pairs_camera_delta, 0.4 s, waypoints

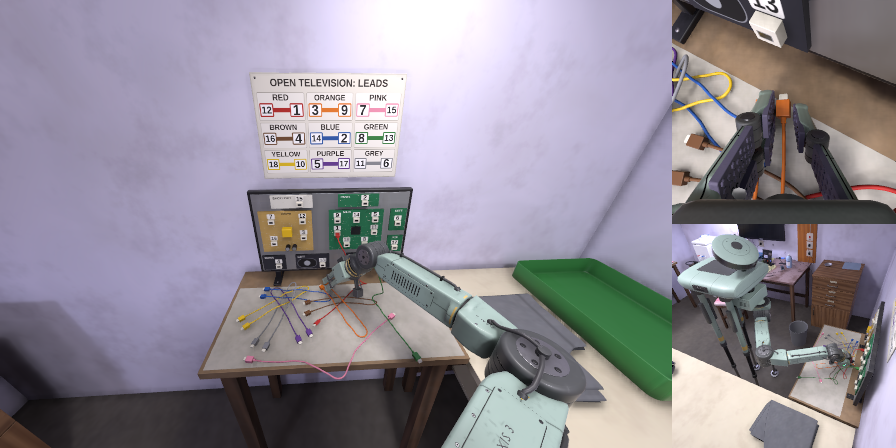R -18 206 786, -48 50 72, 82 -5 58, 17. Base. Head -3 27. Camera 566, 0 -89 -45

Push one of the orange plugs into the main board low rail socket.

position x=-4 y=-1 z=+4 rotation rx=+0.0 ry=+0.1 rz=+0.0 grip=-17 | base forward=+0 left=+0 turn_left=+0.0
